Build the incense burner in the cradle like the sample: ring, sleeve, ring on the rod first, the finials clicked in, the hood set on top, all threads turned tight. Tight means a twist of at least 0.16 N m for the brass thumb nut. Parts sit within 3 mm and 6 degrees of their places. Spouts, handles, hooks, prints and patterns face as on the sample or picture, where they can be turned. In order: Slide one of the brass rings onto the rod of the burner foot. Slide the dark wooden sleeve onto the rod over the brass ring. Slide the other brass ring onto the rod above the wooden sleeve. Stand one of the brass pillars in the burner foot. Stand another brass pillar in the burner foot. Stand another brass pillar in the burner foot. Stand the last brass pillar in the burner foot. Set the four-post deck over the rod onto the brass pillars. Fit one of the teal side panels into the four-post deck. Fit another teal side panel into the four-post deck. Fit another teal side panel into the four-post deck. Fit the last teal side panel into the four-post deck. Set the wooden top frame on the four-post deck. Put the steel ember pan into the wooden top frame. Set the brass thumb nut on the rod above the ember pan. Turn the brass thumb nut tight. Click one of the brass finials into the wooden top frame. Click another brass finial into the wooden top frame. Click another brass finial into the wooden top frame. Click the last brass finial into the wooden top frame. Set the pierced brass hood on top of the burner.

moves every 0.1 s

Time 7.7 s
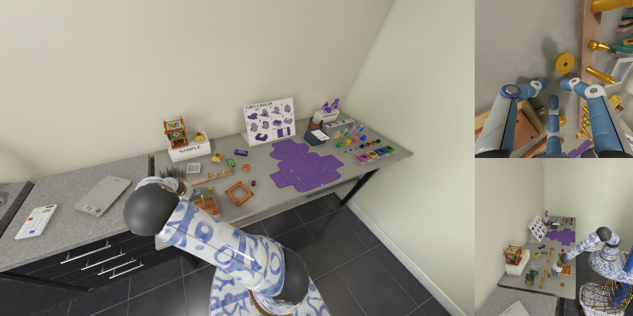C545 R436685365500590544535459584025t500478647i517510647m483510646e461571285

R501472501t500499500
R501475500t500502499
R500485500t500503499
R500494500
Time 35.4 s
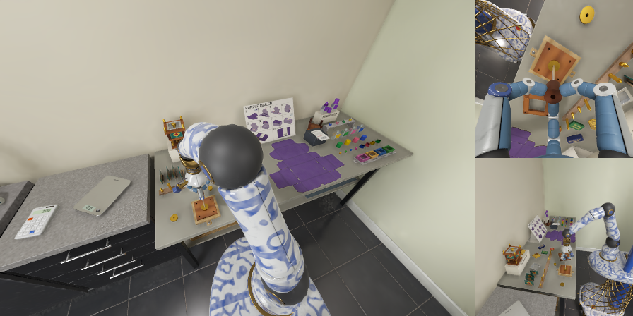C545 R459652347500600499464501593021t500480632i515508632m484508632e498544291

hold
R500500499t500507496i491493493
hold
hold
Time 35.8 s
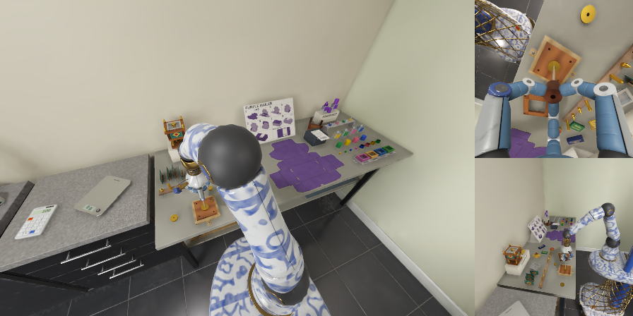C545 R459653346500600499464501593021t500480632i515508632m485508632e497544292

hold
R500501500
R500503501499500501500
R500505501
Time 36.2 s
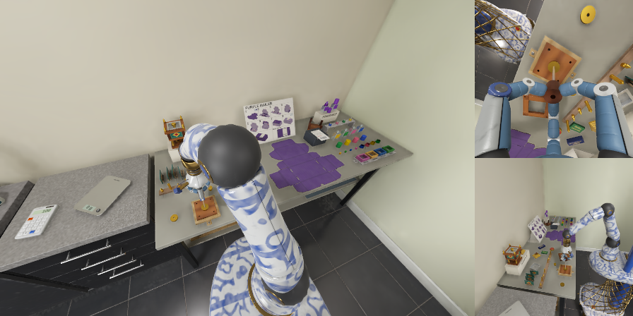C545 R459654347499600498464501593021t500480632i516508632m485508632e497544292

R500505500
R500504499
hold
hold
hold
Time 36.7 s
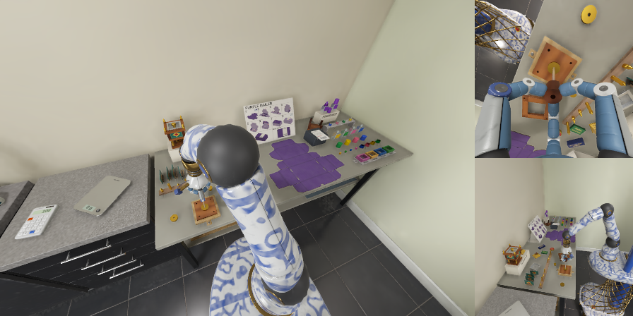C545 R459655346499600498464501593021t500480632i516508632m485508632e497544293

R500508500
R499517501
R499525501
R500530500
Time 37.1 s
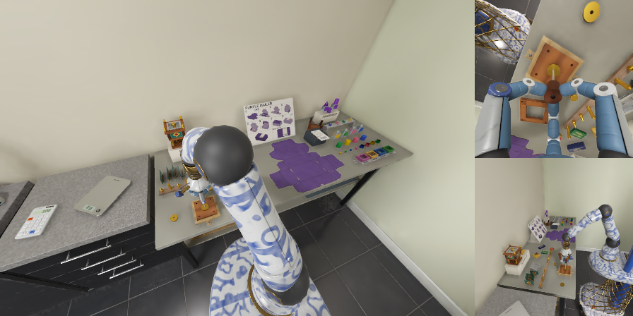C545 R459662347499600498464502593021t500480632i516508632m485508632e494547295

R500533500
R500533500
R500527500500500500500
R500521500
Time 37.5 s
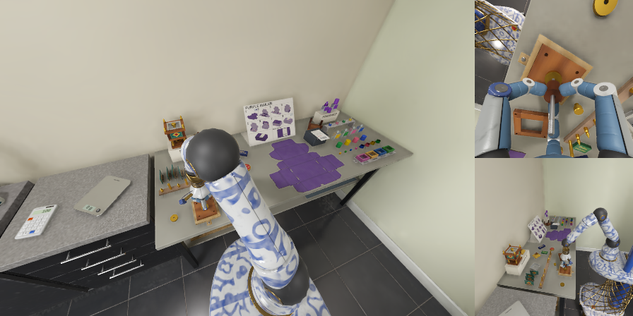C545 R459675347499600498464502593021t500480632i516508632m485508632e489552301

R500514500
R500509500
R500505500
hold
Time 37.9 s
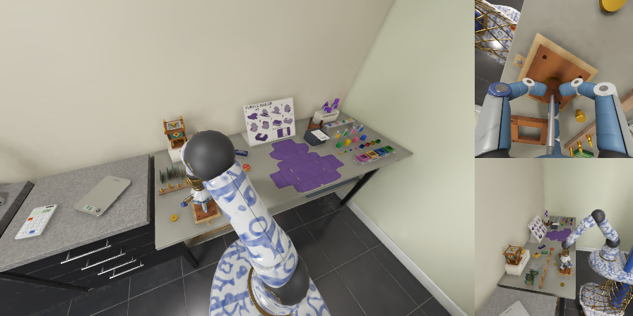C545 R459679347499600498464502593021t500480632i516508632m485508632e487554303

hold
R500499500
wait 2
R500500500t500504498i495497497m504497498
Rt500499500i499500500m501500500
R500501500i501500500m499501500
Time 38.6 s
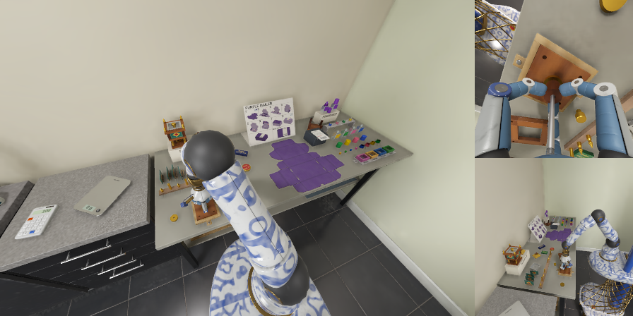C545 R459679347499600498464502593021t500479632i516508632m484508632e487554303

Rt500498500i501501500m499501500
R500500500t500498500i502501500m498501500
Rt500497500i502501500m498501500
R500498500t500496499i503502499m497502499
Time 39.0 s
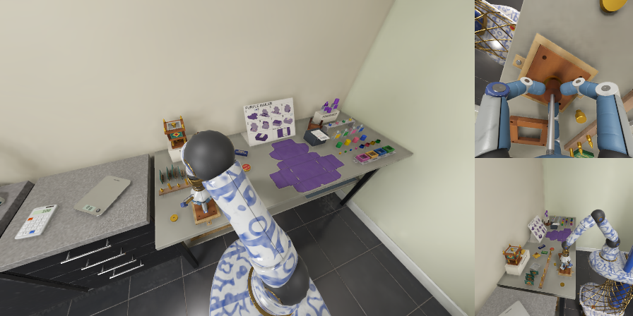C545 R459680347499600498464502593026t500477632i518510633m482510632e487554303

R500490500t500498500i504502500m497502500
R501479500i503502500m497502500
R501468500
R500461500t500499500i502502500m497502500
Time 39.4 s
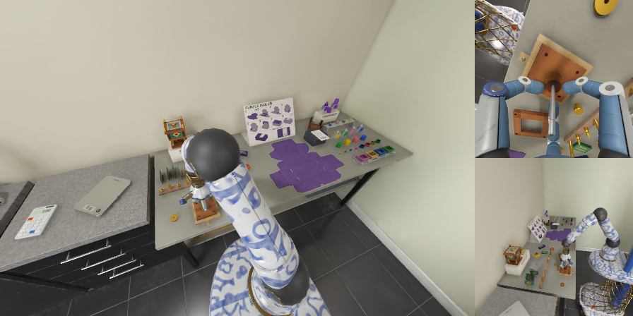C545 R459672347499600498464501593033t500475632i521512632m479511632e490550300

R500458500t500494500i506504500m494504500
R498459499
R488471496500499500500
R475486492500498499500
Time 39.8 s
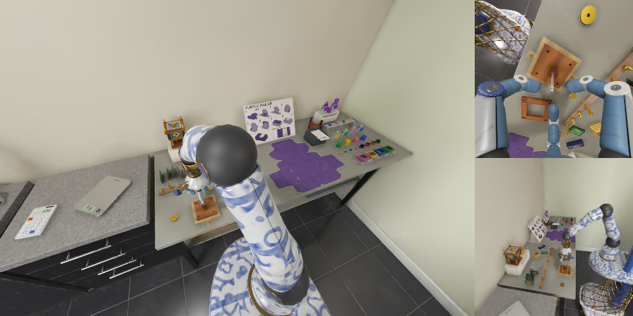C545 R457656346498600498464501593045t500469632i526515632m474515632e496545293

R468503490500498499500
R465515489500498500500
R464522488501497500500
R462526488501497500500
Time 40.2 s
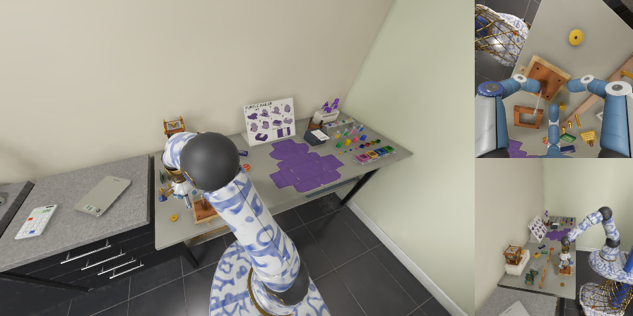C545 R443660341500600499461501592046t500468632i527515632m473515632e488549294

R460529487501497500500e468522501
R460532487501497500500e467525501
R464536488501497501500e469527502
R471537491500498501500
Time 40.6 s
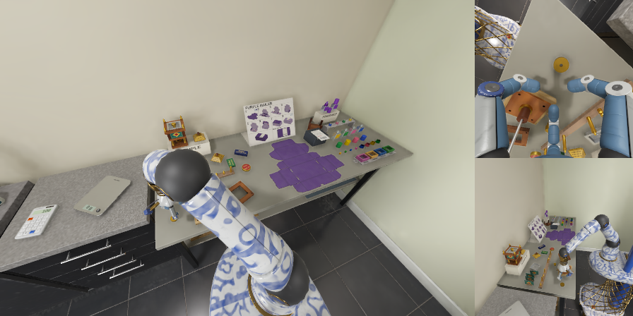C545 R427674336501600500457501590046t500468632i527515632m473515632e474560294

R484530495
R494521498
R499511499
R500504500
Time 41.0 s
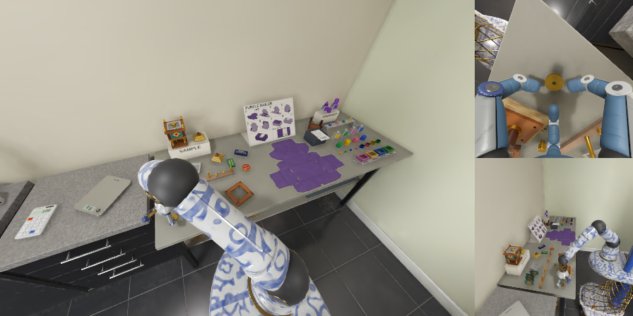C545 R422683335500600499456501590046t500468632i527515632m473515632e469566296

hold
hold
hold
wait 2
R501508501
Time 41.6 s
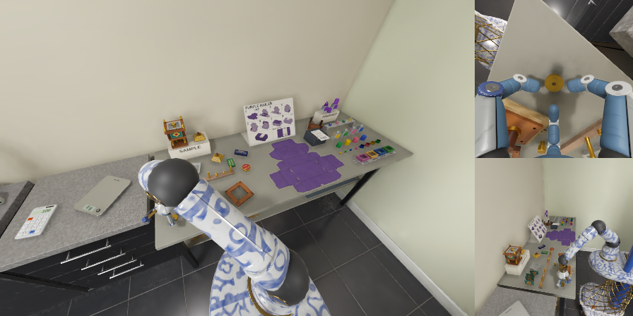C545 R422684335500600500456500590046t500468632i527515632m473515632e469566296

R501516501501500500500
R500519501
R500515500
R500509500
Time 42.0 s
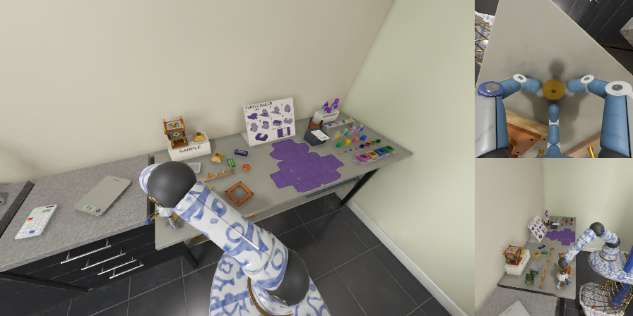C545 R423691335500600500456500590046t500468632i527515632m473515632e466570297

hold
hold
hold
R501501500
R501502500
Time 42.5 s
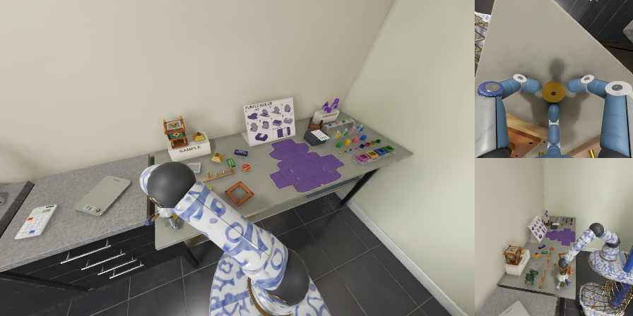C545 R423691335500600500456500590046t500468632i527515632m473515632e466570298

R500504500
R500505500
R500499500t500504501i496498501m504498501
Rt500504501
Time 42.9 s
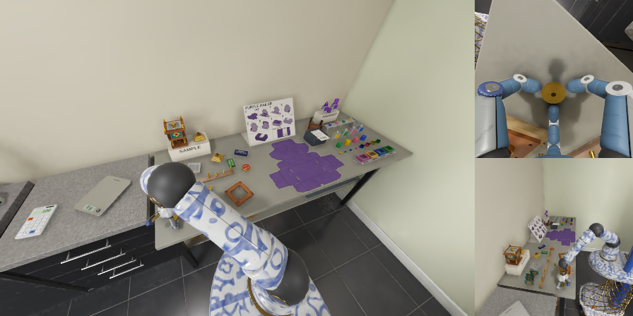C545 R422692335500600500456499590045t500469632i526515632m474515632e466571298

R500500500
Rt500505500i496498500m504498500
Rt500505500i496498500m504498500
Ri496498500m504498500
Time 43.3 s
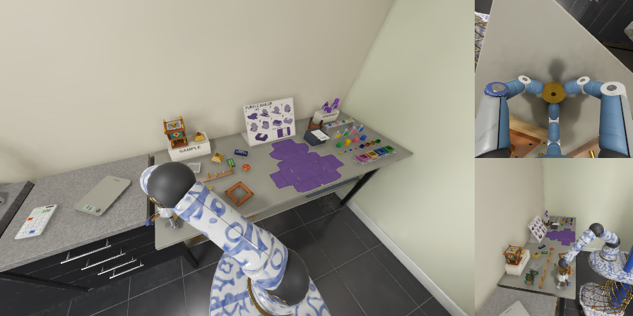C545 R423692335500600500456500590034t500475633i522513632m478513632e466571298

Rt500498500i500500501m504498500
Ri501500500m504497500
Rt500502498i495497498m504498498
Rt500508496i490494494m508495494
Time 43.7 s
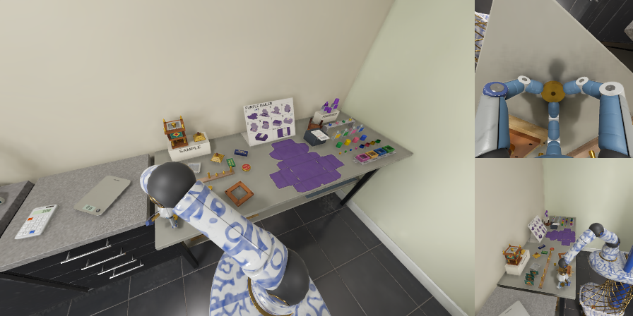C545 R423692335500600500456500590031t500475632i520512632m482510632e466571298

Ri489494494m508495494
Ri491495495
hold
R501498500
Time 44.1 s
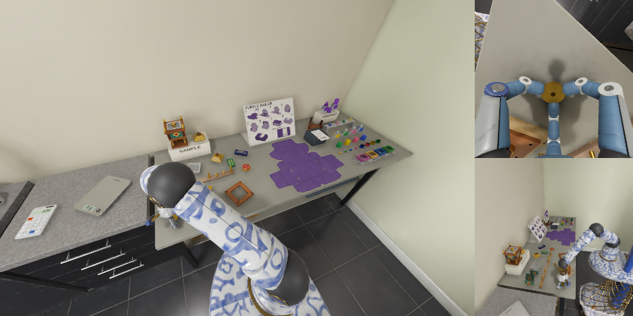C545 R423692335500600500456500590029t500476632i519512632m482510631e466571298

R502489500
R504478501
R513464504499501500500
R524454508i491494494m508496495
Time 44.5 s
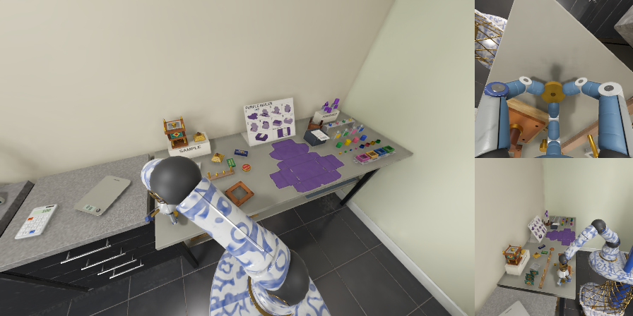C545 R426681336500600500457500590029t500476632i519512632m482510631e470565297

R535449511500502499500t500508496i489493493m509495494
R540450512500503499500t500509496i488492492m511494493
R543451514499504499500i487492492
R543453514499504499500
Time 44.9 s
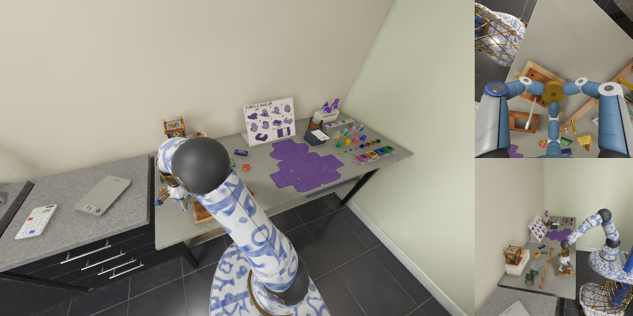C545 R443661341500600500461500592029t500476632i519512632m482510631e485551293

R538459512500503499500
R532465510500502499500
R526473508
R523479508499501499500
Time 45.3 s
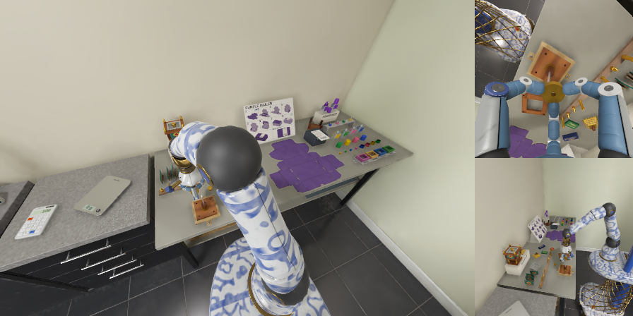C545 R455647346500600500463500593029t500476632i519512632m482510631e497543290

R517490506
R510501503
R505506502
hold
